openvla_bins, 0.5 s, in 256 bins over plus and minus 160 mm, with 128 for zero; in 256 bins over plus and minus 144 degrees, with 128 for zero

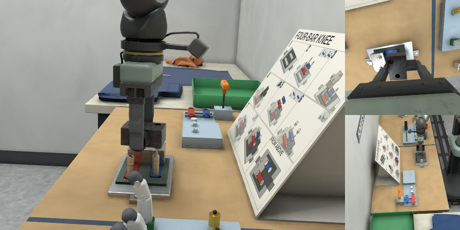R -50 31 624, -3 97 25, -13 25 -96, 72. Camera 282, 4 -97 -25

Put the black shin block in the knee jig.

130 136 126 128 125 127 143
